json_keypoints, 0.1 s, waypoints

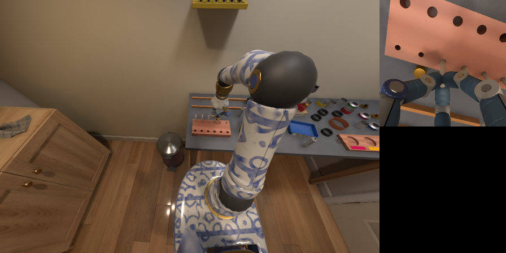R 466 -30 101, 0 0 -100, 31 95 0, 2, tips 0 -9 146, 7 4 147, -9 5 146. Base. Camera 11 147 672, 56 -3 -83, -5 -100 0
{"arm": {"points": [465.3, -29.9, 221.4, 462.3, -40.5, 101.4, 469.1, -19.4, 101.4], "thumb": [0.0, -8.7, 146.4], "index": [7.5, 3.9, 146.6], "middle": [-8.9, 4.8, 146.4]}, "base": [0.0, 0.0, 0.000]}

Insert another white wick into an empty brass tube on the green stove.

{"arm": {"points": [465.2, -30.0, 221.5, 461.8, -41.2, 101.4, 469.5, -18.7, 101.5], "thumb": [0.0, 4.9, 138.0], "index": [-11.7, -7.0, 132.7], "middle": [9.4, -5.5, 133.3]}, "base": [-0.1, 0.2, 0.000]}
